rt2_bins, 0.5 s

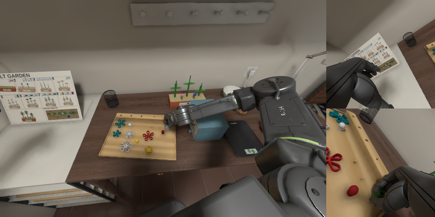R 491 -201 43, 0 0 -100, 99 10 0, 7, tips 13 30 104, 20 49 105, 6 50 105, -8 35 50, -18 34 45. L 459 336 353, 0 0 -100, -100 0 0, 81, tips 13 10 103, 18 -89 104, 3 -90 105, -11 -90 102, -24 -88 86. Base. Head -21 46. Camera 129 -28 594, 65 -25 -72, -35 -93 0

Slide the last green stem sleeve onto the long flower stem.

0 160 87 184 128 108 108 255 127 129 128 128 128 128 128 128 128 128 128 127 128 128 127 128 128 128 128 128 128 0 128 128 128 128 128 128 128 128 128 128 128 128 128 128 128 128 128 128 128 128
